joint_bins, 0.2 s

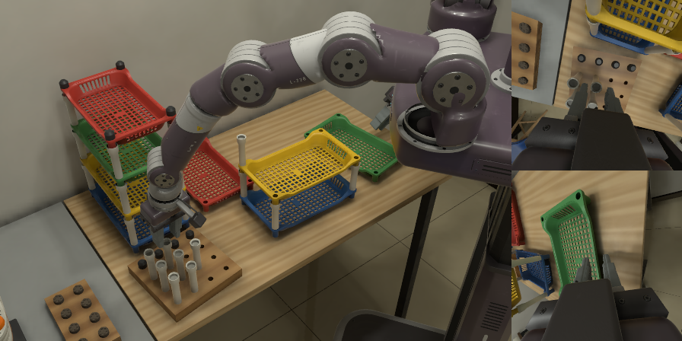R joints 81 72 62 44 70 37 -119, 223 -410 53, 53 27 -81, -37 -78 -50, 25. L joints 13 79 17 52 16 25 -54, 567 277 136, 16 -8 -98, -46 -89 0, 34. Torso joints 947. Base. Camera 67 1008 1037, 28 -71 -64, -94 -35 -2

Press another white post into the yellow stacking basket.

128 128 128 128 128 128 128 66 127 141 123 117 126 131 131 93 128 128 128 128
